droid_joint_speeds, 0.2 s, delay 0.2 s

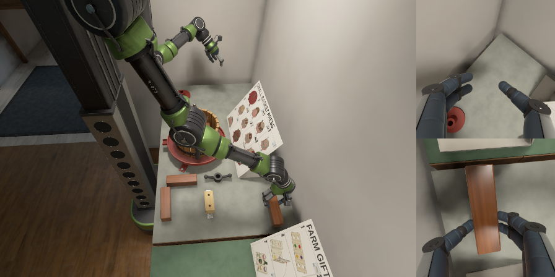R joints 14 15 53 2 -33 162, 555 -364 56, -10 -14 -98, -99 3 10, 35, tips 0 -26 144, 12 26 147, -12 26 146. L joints 49 -14 113 45 -87 69, 390 439 241, 35 25 -90, 58 -81 0, 45, tips 0 31 145, 12 -30 147, -12 -30 146. Torso joints 816. Base. Camera 235 -713 950, 6 63 -78, 100 -8 1

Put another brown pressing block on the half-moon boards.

[-0.01, -0.18, 0.91, 0.02, -0.73, -0.03, 0.83, 0.000, 0.000, 0.000, 0.000, 0.000, 0.000, 0.000, 0.000, 0.000, 0.00, 0.00, 0.00, 0.00, 0.00, 0.00, 0.65, 0.000, 0.000, 0.000, 0.000, 0.000, 0.000, 0.000, 0.000, 0.000, 0.000, 0.000, 0.000, 0.00]
